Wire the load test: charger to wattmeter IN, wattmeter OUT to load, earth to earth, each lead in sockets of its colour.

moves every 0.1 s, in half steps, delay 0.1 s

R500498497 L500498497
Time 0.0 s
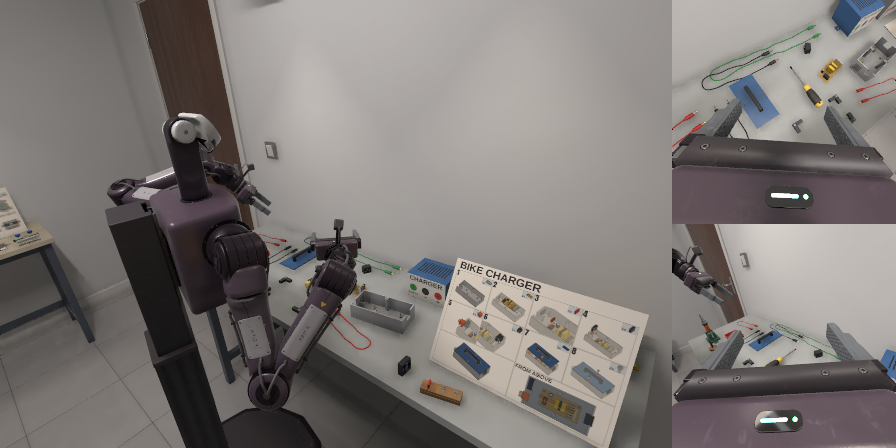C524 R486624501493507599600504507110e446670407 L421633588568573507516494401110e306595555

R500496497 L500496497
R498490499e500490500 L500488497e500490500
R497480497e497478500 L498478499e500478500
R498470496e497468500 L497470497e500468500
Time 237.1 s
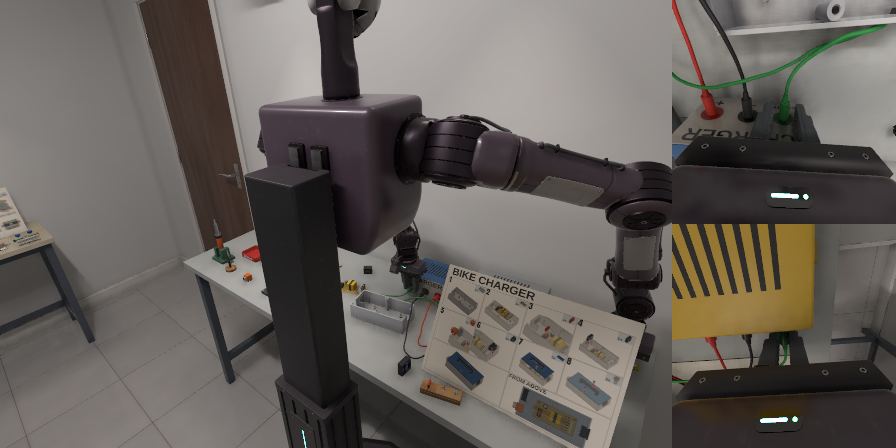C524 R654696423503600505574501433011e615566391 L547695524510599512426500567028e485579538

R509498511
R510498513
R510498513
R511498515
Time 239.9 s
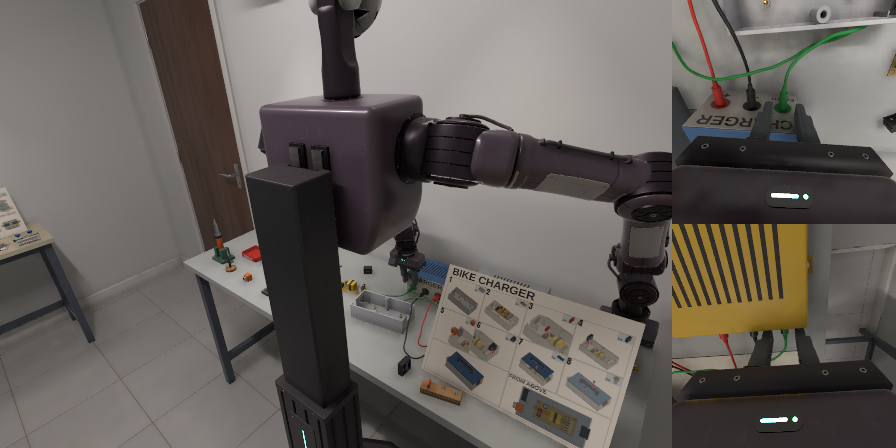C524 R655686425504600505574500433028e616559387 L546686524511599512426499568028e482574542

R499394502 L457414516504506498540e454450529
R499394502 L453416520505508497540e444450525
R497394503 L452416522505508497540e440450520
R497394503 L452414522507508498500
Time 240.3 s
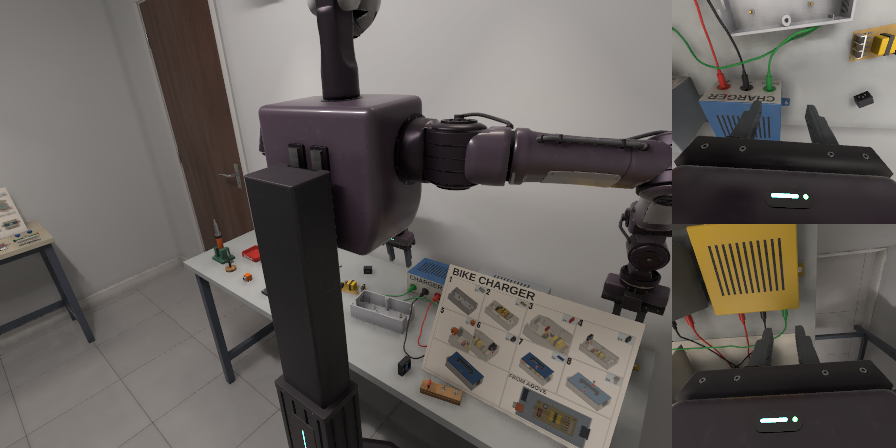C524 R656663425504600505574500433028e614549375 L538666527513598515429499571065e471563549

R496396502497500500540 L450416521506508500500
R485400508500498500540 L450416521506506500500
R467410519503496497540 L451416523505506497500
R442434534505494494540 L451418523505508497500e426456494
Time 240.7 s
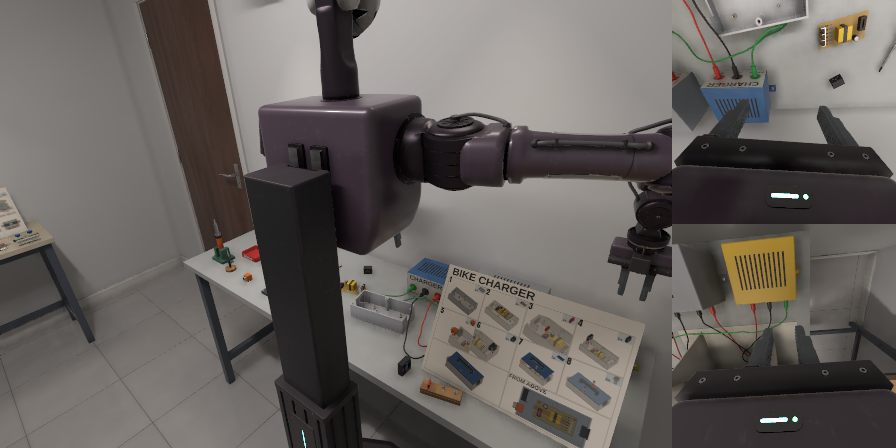C524 R654640427504600505574500433028e611544367 L527647532515597518434496575090e455552551

R420456544507492492540 L449418522507508498500e432458487
R412472550508492491540 L452422519506506500500
R409480554508492491536 L457428519506506500500
R410482552508492491500 L468444515
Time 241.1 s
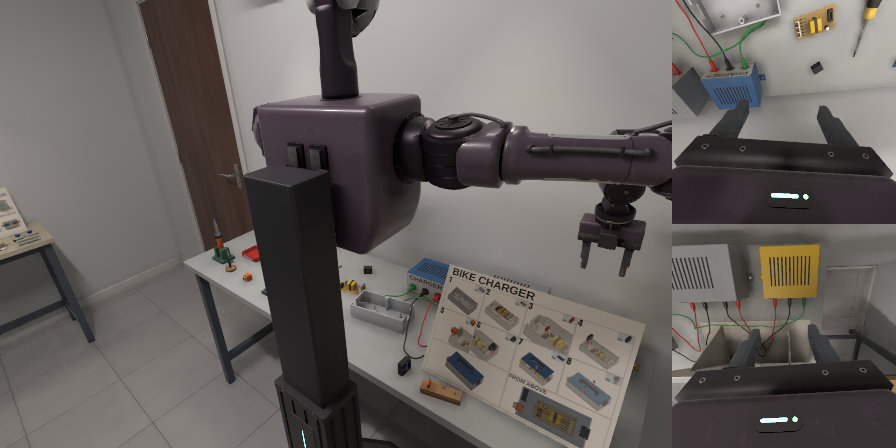C524 R639629436510599510578499437068e607543361 L517629537519596522438495578090e438544548

R410480552508492491500 L480462511503504500500
R410480552508490491500 L489482506
R412480550508490491500e520486541
R414482547508492491500e525480553 L498498499
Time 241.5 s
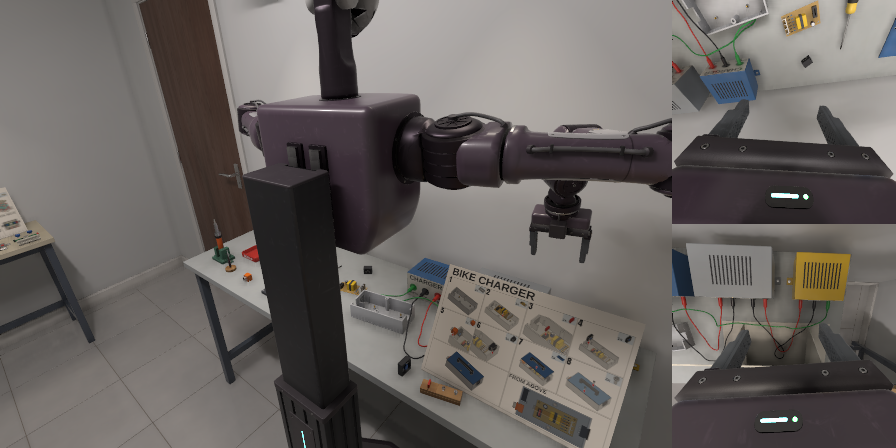C524 R619624448517597517582496443090e609543364 L512620539520595523440493580090e430541545

R422482544507492492500
R437486533505494494500
R455490522504496495500
R477496512
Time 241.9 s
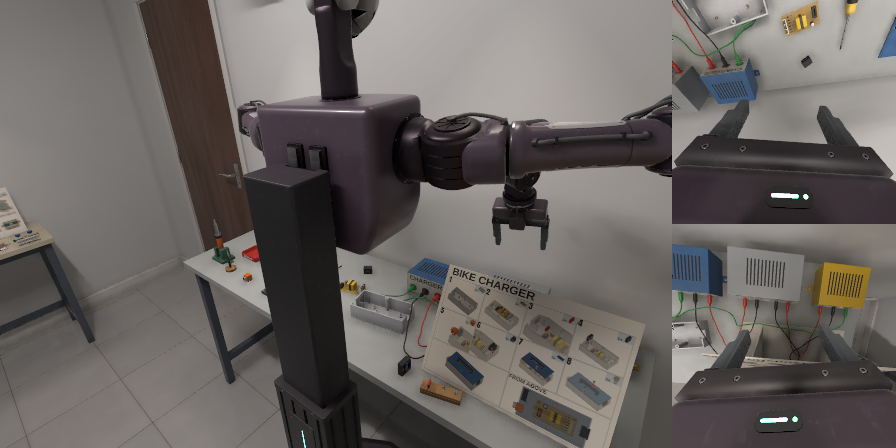C524 R603621458522595522584493447090e614539376 L512620539520595523440493580090e430541545

R493498502
hold
hold
hold
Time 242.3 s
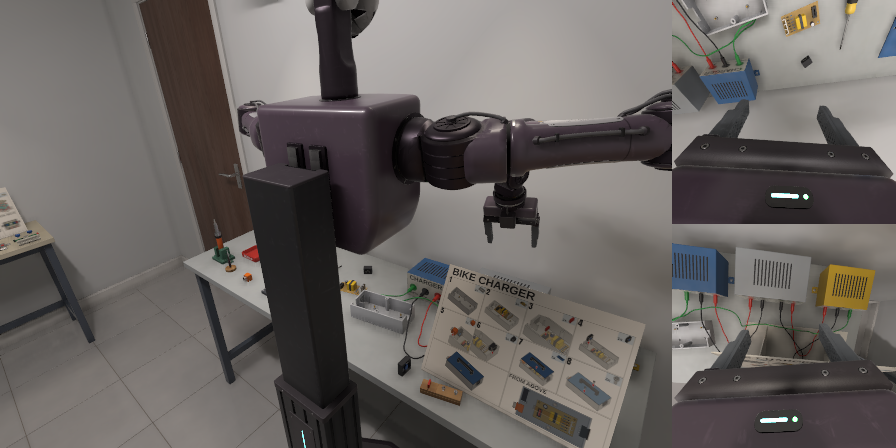C524 R600620459523595523585493448090e615538379 L512620539520595523440493580090e430541545

hold
L498500499
R498500496 L500500497
hold
hold
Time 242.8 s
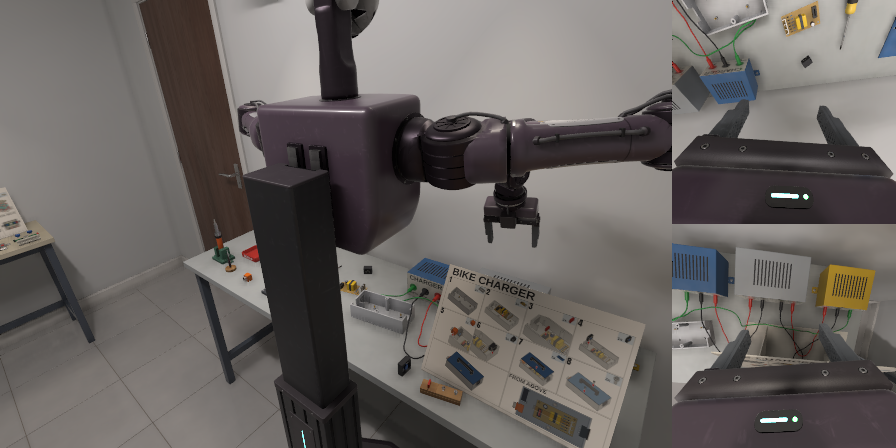C524 R600620459523595523585493448090e615538378 L512620539520595523440493580090e430541545

hold
hold
hold
hold
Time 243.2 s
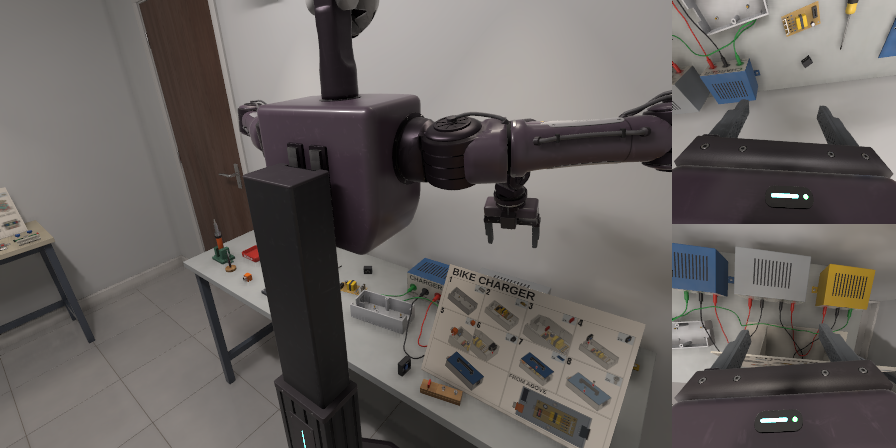C524 R600621459522595523585493448090e615538378 L512620539520595523440493580090e430541546

hold
hold
hold
hold
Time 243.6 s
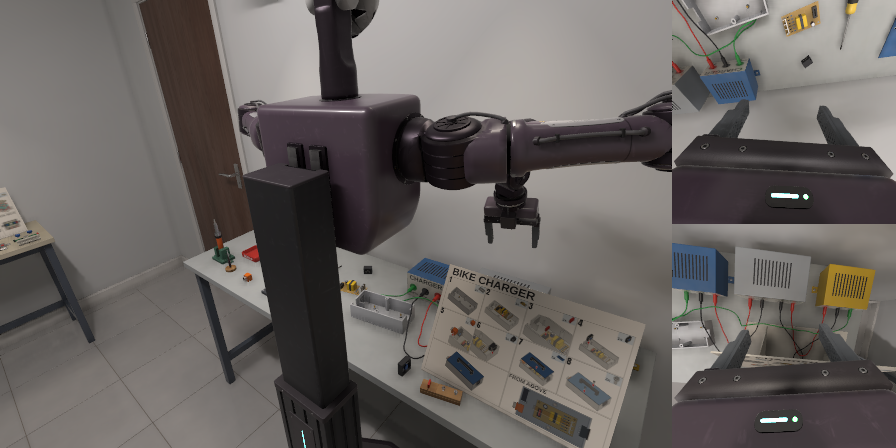C524 R600621459522595523585493448090e615538378 L512620539520595523440493580090e430541546

done
